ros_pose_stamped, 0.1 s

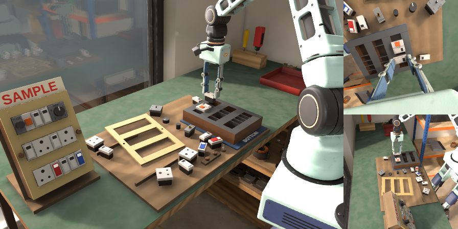R 461 -301 128, 0 0 -100, 98 -19 0, 43. Base. Camera -5 668 611, 48 -73 -49, -83 -56 2
pose: {position: {x: 0.4612, y: -0.3013, z: 0.1278}, orientation: {x: -0.770, y: -0.638, z: 0.000, w: 0.002}}
gripper: {position: 0.0427}
base: {forward: 0.0000, left: 0.0000, turn_left: 0.000}

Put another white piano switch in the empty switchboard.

pose: {position: {x: 0.4612, y: -0.3013, z: 0.1258}, orientation: {x: -0.769, y: -0.639, z: -0.001, w: 0.002}}
gripper: {position: 0.0350}
base: {forward: -0.0001, left: -0.0001, turn_left: 0.000}
